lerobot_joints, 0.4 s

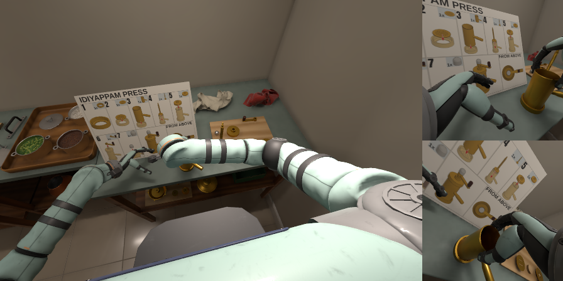R joints 47 13 -66 98 55 -127 136, 408 18 108, -1 0 -100, 97 -26 -1, 50, tips 10 7 104, 20 70 105, 5 70 105. L joints 7 39 -25 99 87 -41 28, 417 156 77, -8 -76 -64, -99 11 0, 81, tips 13 8 104, 20 -87 105, 5 -87 105. Torso joints 362. Base. Head -13 54. Camera 76 -14 662, 55 -13 -83, -22 -98 1
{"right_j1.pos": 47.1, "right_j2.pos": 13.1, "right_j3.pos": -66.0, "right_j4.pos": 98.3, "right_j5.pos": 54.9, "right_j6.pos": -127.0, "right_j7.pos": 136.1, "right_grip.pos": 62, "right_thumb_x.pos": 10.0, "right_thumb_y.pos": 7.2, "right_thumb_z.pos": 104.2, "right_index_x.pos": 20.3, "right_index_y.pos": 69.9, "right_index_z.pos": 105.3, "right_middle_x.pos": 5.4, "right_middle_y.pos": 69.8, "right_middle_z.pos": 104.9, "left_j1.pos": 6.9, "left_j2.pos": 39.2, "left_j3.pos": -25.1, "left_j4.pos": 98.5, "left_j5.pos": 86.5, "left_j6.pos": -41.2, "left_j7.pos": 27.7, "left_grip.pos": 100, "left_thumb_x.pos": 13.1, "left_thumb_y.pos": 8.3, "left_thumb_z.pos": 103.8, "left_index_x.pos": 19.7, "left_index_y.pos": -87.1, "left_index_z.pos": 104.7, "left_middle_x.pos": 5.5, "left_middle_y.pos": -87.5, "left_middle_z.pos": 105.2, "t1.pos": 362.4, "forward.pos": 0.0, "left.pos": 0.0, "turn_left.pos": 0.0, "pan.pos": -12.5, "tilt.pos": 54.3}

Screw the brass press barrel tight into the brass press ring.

{"right_j1.pos": 46.9, "right_j2.pos": 13.0, "right_j3.pos": -66.2, "right_j4.pos": 97.9, "right_j5.pos": 54.7, "right_j6.pos": -126.8, "right_j7.pos": 136.3, "right_grip.pos": 70, "right_thumb_x.pos": 9.9, "right_thumb_y.pos": 4.5, "right_thumb_z.pos": 104.2, "right_index_x.pos": 20.2, "right_index_y.pos": 72.5, "right_index_z.pos": 105.3, "right_middle_x.pos": 5.6, "right_middle_y.pos": 72.4, "right_middle_z.pos": 105.0, "left_j1.pos": 6.8, "left_j2.pos": 39.3, "left_j3.pos": -25.1, "left_j4.pos": 98.6, "left_j5.pos": 86.5, "left_j6.pos": -41.2, "left_j7.pos": 27.8, "left_grip.pos": 100, "left_thumb_x.pos": 13.0, "left_thumb_y.pos": 9.4, "left_thumb_z.pos": 103.2, "left_index_x.pos": 19.6, "left_index_y.pos": -88.0, "left_index_z.pos": 104.3, "left_middle_x.pos": 5.5, "left_middle_y.pos": -88.2, "left_middle_z.pos": 105.2, "t1.pos": 362.3, "forward.pos": 0.0, "left.pos": 0.0, "turn_left.pos": 0.0, "pan.pos": -12.5, "tilt.pos": 54.3}
